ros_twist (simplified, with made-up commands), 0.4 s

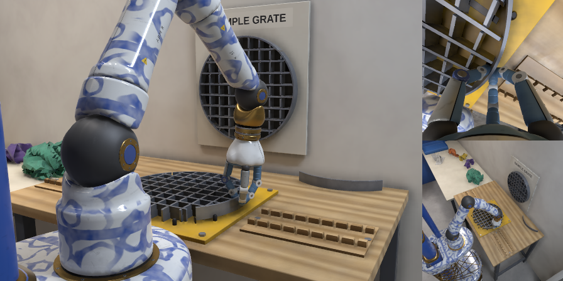R 471 -27 37, -1 10 -99, -1 -99 -10, 0, tips 0 -12 147, 3 4 144, -4 4 145. Base. Camera -377 -450 354, 85 50 -18, 51 -86 -2

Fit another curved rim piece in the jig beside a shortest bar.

twist: {linear: {x: 0.008, y: -0.004, z: 0.049}, angular: {x: 0.00, y: -0.03, z: -0.04}}
gripper: {position: 0.001}
thumb: {thumb_x: 0.000, thumb_y: -0.047, thumb_z: 0.026}
index: {index_x: 0.044, index_y: 0.031, index_z: 0.032}
middle: {middle_x: -0.048, middle_y: 0.031, middle_z: 0.035}
cmd_vel: {linear: {x: 0.000, y: 0.000}, angular: {z: 0.000}}
